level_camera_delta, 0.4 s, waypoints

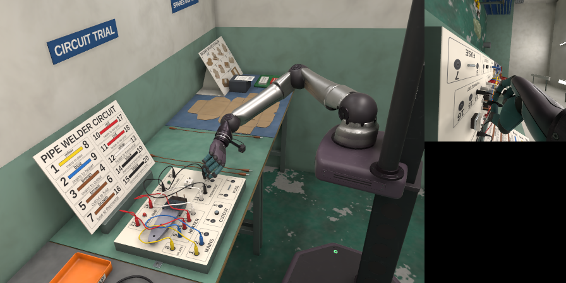R -79 715 998, -74 59 -33, 30 -16 -94, 0, tips 17 34 107, 21 54 108, 6 45 63, -11 43 56, -22 42 51. Base. Camera 1591, -3 50 87, 100 7 0

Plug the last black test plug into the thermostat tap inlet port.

R505517494519499498500t502511494i500492495m500500500r500500500l500500500 B500500500
